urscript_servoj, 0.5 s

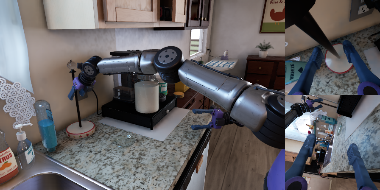R joints 78 5 -112 82 -93 -24 -96, 480 215 80, 20 98 0, 0 0 -100, 70. L joints 108 24 121 36 64 40 158, 653 747 202, 55 44 -71, 63 -78 0, 45. Torso joints 270. Camera -247 649 496, 91 -23 -34, -25 -97 -2
servoj([1.3596, 0.0938, -1.9594, 1.4261, -1.6310, -0.4266, -1.6707]) # right
rq_move(77) # right
servoj([1.8925, 0.4162, 2.1109, 0.6337, 1.1209, 0.6996, 2.7625]) # left
rq_move(140) # left
set_torso([0.270])

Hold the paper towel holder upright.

servoj([1.8863, 0.4236, 2.1100, 0.6175, 1.1201, 0.7021, 2.7702]) # left
rq_move(242) # left
